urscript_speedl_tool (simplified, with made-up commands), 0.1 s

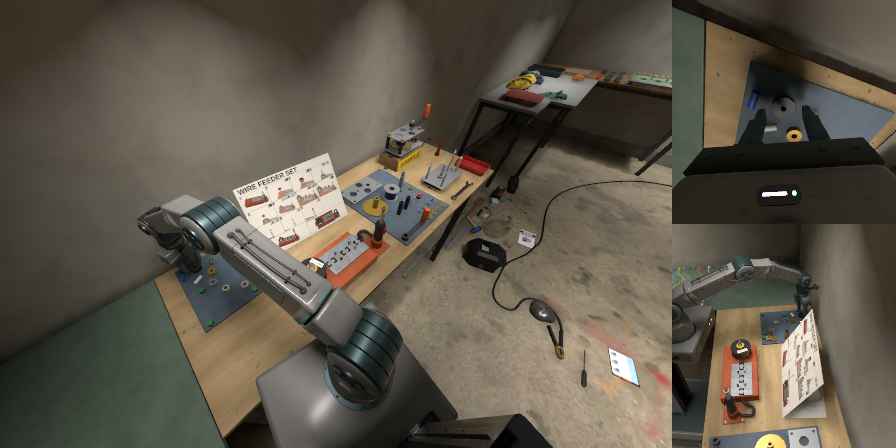R -537 709 461, 0 100 0, 39 0 92, 51. Base. Camera 765, 0 73 68, 100 0 0

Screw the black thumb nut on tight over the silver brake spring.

speedl(in_tool([0.004, -0.005, 0.070, -0.04, -0.09, 0.04]), a=5)
rq_move(136)
set_base([0.000, 0.000, 0.00])
